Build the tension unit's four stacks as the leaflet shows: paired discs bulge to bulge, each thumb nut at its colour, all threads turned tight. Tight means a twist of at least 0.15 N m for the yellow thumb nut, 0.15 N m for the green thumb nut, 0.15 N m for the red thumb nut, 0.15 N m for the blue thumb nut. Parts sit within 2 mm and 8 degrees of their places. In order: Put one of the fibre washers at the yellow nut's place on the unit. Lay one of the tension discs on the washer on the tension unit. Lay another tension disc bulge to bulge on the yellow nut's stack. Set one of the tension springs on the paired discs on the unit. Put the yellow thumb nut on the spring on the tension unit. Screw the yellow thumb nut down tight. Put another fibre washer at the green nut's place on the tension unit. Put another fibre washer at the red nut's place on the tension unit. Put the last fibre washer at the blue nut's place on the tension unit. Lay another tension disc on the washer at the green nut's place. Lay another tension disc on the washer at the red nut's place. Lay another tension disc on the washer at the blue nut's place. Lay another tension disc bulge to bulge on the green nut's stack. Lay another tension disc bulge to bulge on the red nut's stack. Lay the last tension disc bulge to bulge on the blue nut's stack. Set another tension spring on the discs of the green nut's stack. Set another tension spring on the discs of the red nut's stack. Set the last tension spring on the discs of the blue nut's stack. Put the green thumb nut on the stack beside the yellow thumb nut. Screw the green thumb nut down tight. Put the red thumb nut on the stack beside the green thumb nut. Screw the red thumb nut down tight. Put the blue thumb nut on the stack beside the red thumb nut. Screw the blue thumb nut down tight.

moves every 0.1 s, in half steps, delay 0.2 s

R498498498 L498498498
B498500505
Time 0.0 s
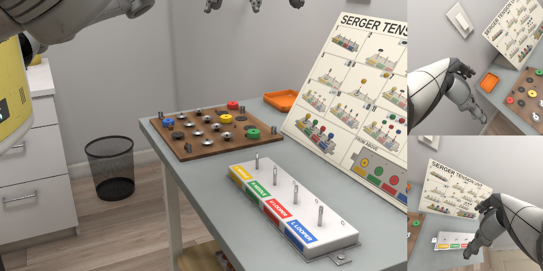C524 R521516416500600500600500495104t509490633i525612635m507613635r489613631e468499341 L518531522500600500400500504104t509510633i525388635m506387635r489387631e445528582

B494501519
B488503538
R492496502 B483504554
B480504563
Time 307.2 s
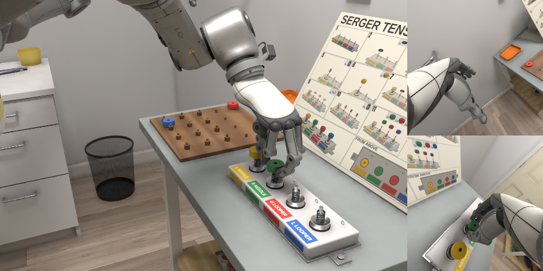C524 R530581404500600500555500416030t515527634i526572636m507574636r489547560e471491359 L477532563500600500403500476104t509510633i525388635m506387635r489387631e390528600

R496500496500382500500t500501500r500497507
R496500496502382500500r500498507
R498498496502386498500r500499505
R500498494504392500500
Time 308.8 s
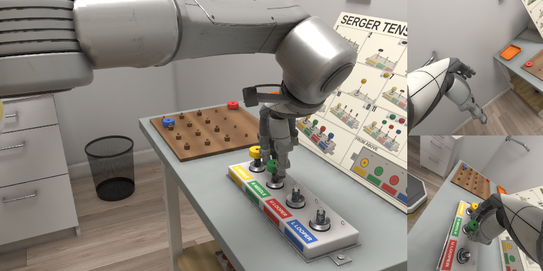C524 R529581403501600501486500599031t515527634i526574636m507575635r489543571e464511334 L477531562500600500403500476104t509510633i525388635m506387635r489387631e391528600

R498498500496380500500e565522611
R498500498496380500500e553512608
R498498500496382500500
R498498500494382500500e530488589
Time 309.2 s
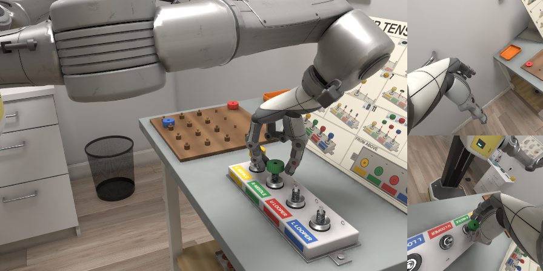C524 R530582404501600502412500548031t515527634i526574636m507575635r489543571e477518352 L477532562500600500403500476104t509510633i525388635m506387635r489387631e390528600

R498498498494392498500e517466571
R500494498494430498500
hold
hold
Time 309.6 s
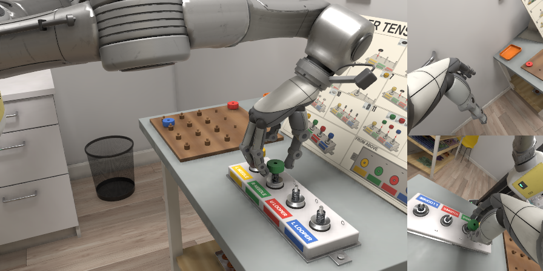C524 R529582404500600502404501473031t515527634i526574636m507575635r489544571e482515367 L477532562500600500403500476104t509510633i525388635m506387635r489387631e390528600

R500500496498500500500
hold
hold
R496498496t500502500i500497500m500498500
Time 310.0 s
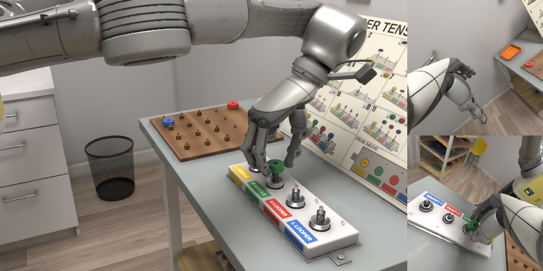C524 R530581404500600501405500468031t515527634i526574636m507575635r489543571e483514369 L477531562500600500403500476104t509510633i525388635m506387635r489387631e390528600

R496498496500502500500t501505500i500494499m500495500
R496498496500504500500i500494499
R498498498500506500500t501504500i500494500m500495500
R498498498500514500500t500499500i500501500m500495500
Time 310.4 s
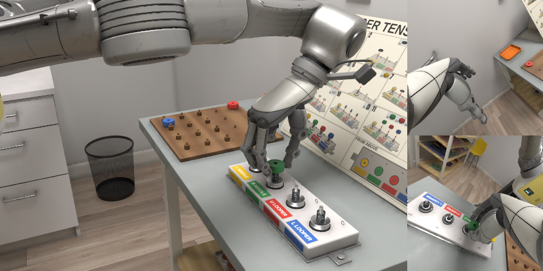C524 R529581404500600500405500469025t515530634i526570635m507571635r489543571e483514369 L477531562500600500403500476104t509510633i525388635m506387635r489387631e390528600

R498500498500528500500t500503499i500499499m499499499
R498500498500564498500t501510497i499496498m499497498r500500498e497500488
R498500498500596498500t502516496i499493498m499495497r500500497
R498498496502614500500t501517495i499492498m500493497r500500497e480492447
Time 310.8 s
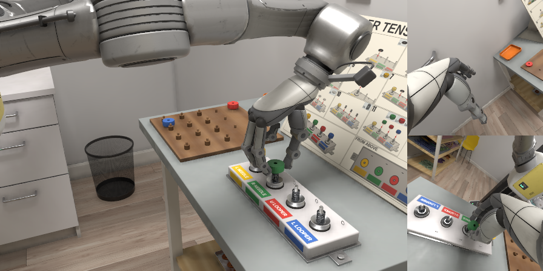C524 R529581404500600500401500483023t515530634i526569635m507569635r489544571e483514368 L477532562500600500403500476104t509510633i525388635m506387635r489387631e390528600

R498498494504618500500t501516496r500500497
R496498494502618500500t501516496m500494498r500500497e458482416
R496498496502618500500t501515496r500500497
R496498496502618500500t501516496r500500497e440466415
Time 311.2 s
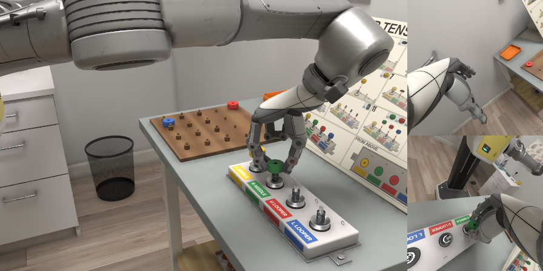C524 R530582404501600500419501558020t516532634i526569635m507569634r489544567e478512357 L477532562500600500403500476104t509510633i525388635m506387635r489387631e390528600

R496498496504620500500t501515496r500501497
R496498496502620500500t501515496i498491498r500501497e431450433
R496500496502614498500t500515496e438438457
R496498498502594498500t500514495i498490497r500501498
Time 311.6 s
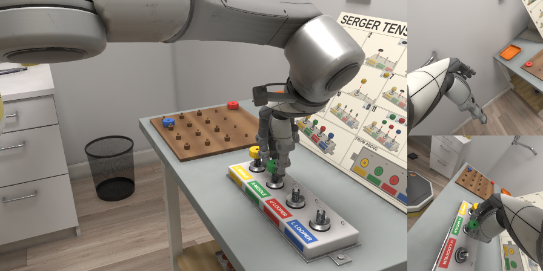C524 R529582403500600499488501599020t516533634i526569635m507569635r489544563e466505340 L477531562500600500403500476104t509510633i525388635m506387635r489387631e390528600

R496498500502570498500t500514496
R498500500502556498500t500514496r500501499
R498500498500554498500t500514495r500501499
R498498496500548498500t500515496e492436542
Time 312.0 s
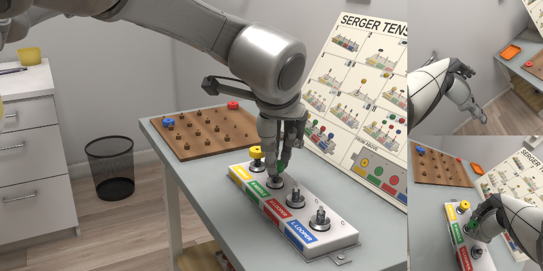C524 R529582404499600500548501588020t516533634i526569635m507569635r489545561e456493334 L477532562500600500403500476104t509510633i525388635m506387635r489387631e390528600

R496498498500540498500t500515496e492478510
R494500500500536500500t500514496
R494500500502534500500t500515495
R496500498502534498500t500515495e498552460
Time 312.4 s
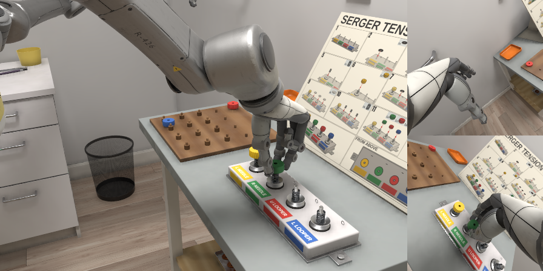C524 R529582404500600500573500568020t516533634i526569635m507569635r489546560e454483340 L477532563500600500403500476104t509510633i525388635m506387635r489387631e391528600

R496498498500534498500t500514496e503550468
R498498500500538500500t499514496e507544478
R498500500500562500500t499514496e517548487
R498498500500592500500t499514496
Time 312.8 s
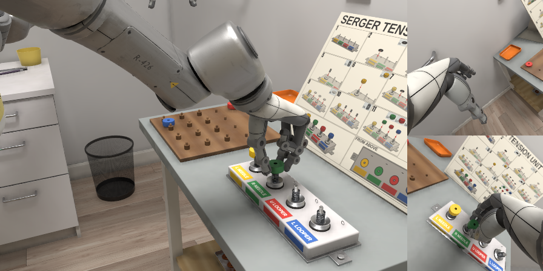C524 R529582404500600500587500549020t516533634i526569635m507569635r489546560e452491332 L477531562500600500403500476104t509510633i525388635m506387635r489387631e391528600

R498498500500612500500t499514496
R498498502498618500500t499514496
R498498500498620500500t499515496
R500498500498618500500t499515496e565484607
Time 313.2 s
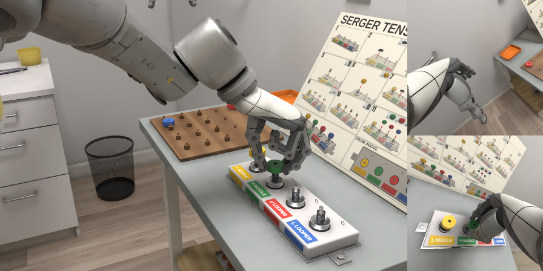C524 R529582404500600502599501486020t516533634i526569635m507569635r489546560e458497334 L477531562500600500403500476104t509510633i525388635m506387635r489387631e390528600

R500498500498618500500t499515495
R500498500496618502500t499516495
R498498500496618502500t499516495i499492498m500496499e547498608
R498498500498616502500t499517495e536498600
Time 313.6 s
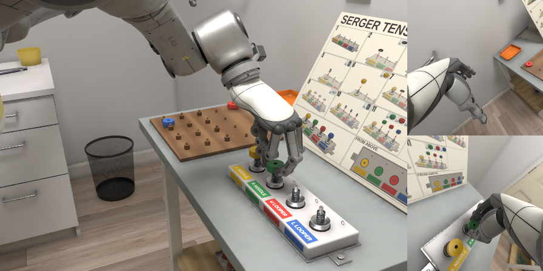C524 R529582404501600502557501418020t515531634i526568635m507568634r489546560e469494352 L477532562500600500403500476104t509510633i525388635m506387635r489387631e391528600

R498498500498590502500t499517495
R498498498498554502500t499516495m500495498
R498498498500522502500t499516495
R498498498500508502500t499516495
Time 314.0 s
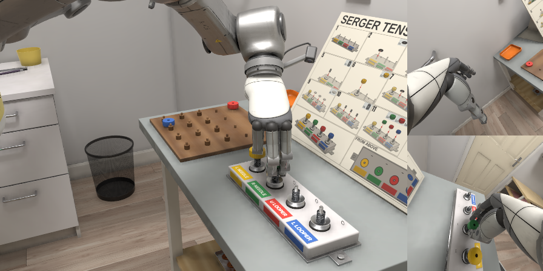C524 R529582404501600500490501401020t515532634i526568635m507568635r489546560e476494370 L477532563500600500403500476104t509510633i525388635m506387635r489387631e391528600

Rt499516495
Rt499516495
Rt499513496i498493497m500496498
R498498498500496500500t499505499i499497499m500498499
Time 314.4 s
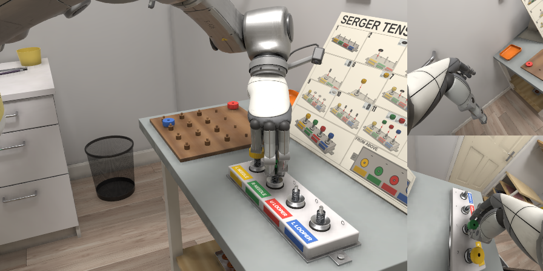C524 R529582404501600500484500401020t515532634i526568635m507568635r489546560e477494372 L477531562500600500403500476104t509510633i525388635m506387635r489387631e390528600

R498498498500492500500t500499500i501500500m500500501
R498498498500478500500i501500500m500501500
R498498498502460500500i500501500
R498498498502432500500t500499500m500501500e484490463
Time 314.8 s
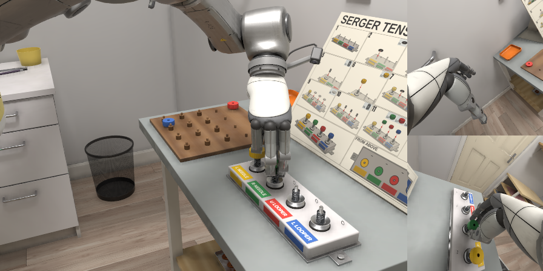C524 R529582404500600500488500401023t515530634i526569635m507569635r489546560e477494371 L477532562500600500403500476104t509510633i525388635m506387635r489387631e390528600

R498498498500404500500t500498500i499502500m500502500
R498498498500388498500t499497500i500503500m500504500
R496500498500382498500e458504406
R496502496502382500500t500499500i500502500r500499503
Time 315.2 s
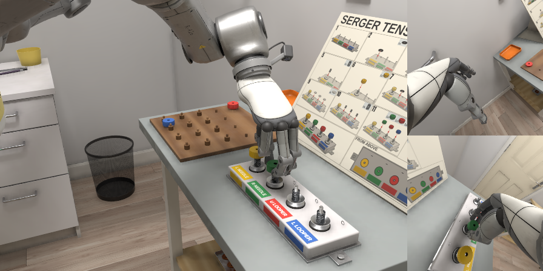C524 R529581404500600500540500409026t515529634i526571635m507571635r489546560e474492363 L477532562500600500403500476104t509510633i525388635m506387635r489387631e390528600

R496500498502382500500r500498506
R496500496502382500500r500498508e442524400
R498498496502382498500r500498507
R498498494502386500500r500499505e449512436
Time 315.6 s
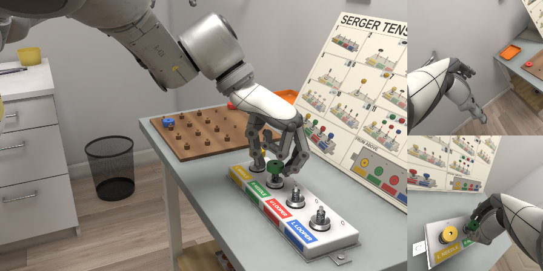C524 R529582404500600499595500468030t515527634i526574635m507574635r489544564e464494343 L477531562500600500403500476104t509510633i525388635m506387635r489387631e390528600

R498500494502392500500
R500498496504404500500
R502496498504424500500e495470514
R504494498502438500500e505472522
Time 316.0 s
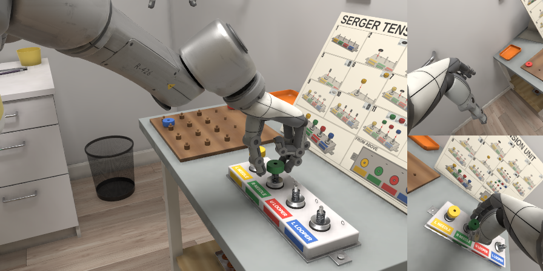C524 R528582404500600499589501545030t515527634i526574635m507574635r489543571e454496330 L477531562500600500403500476104t509510633i525388635m506387635r489387631e390528600

R502496498500442498500e513502511
R500500498500438500500e520544493
R498500498500430500500e525574485
R496498498500422502500e536582494
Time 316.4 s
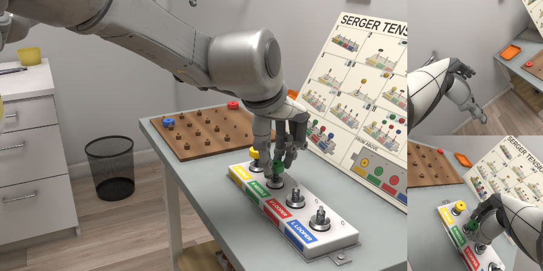C524 R529582403501600500564500577030t515527634i526574635m507574635r489543571e453493332 L477532562500600500403500476104t509510633i525388635m506387635r489387631e391528600

R496498498500410502500
R498498500500396502500
R498498502500386500500
R498500502500382502500e578544589
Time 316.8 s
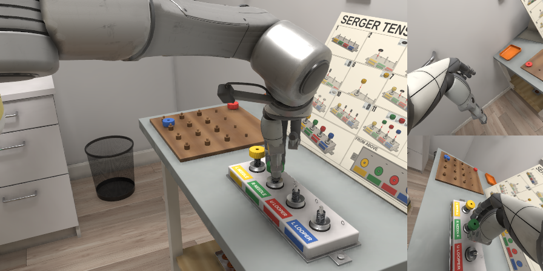C524 R529582403501600500506500600030t515527634i526574635m507574635r489543571e459507330 L477531562500600500403500476104t509510633i525388635m506387635r489387631e390528600

R498500500498380502500
R498500500496380500500e569530607
R498500500496382500500e559518610
R498498500496382500500
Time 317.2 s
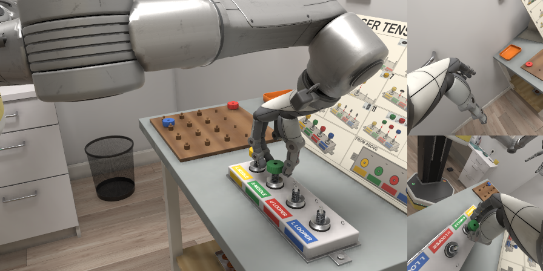C524 R529582403501600502431499572030t515527634i526574635m507574635r489543571e473516345 L478532562500600500403500476104t509510633i525388635m506387635r489387631e390528600

R498498500494382500500e536506590
R498500500494382498500e524476581
R498498500494410500500e511464562
R498494498496454500500
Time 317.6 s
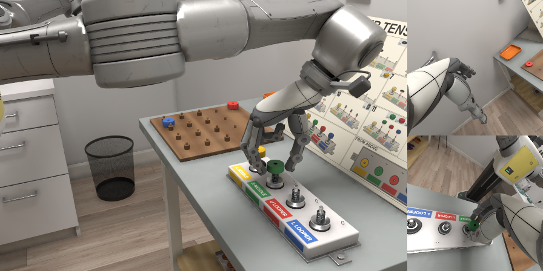C524 R529582404500600502400501498030t515527634i526574635m507574635r489543571e481518362 L477532562500600500403500476104t509510633i525388635m506387635r489387631e390528600

hold
R500500494498498498500
hold
hold
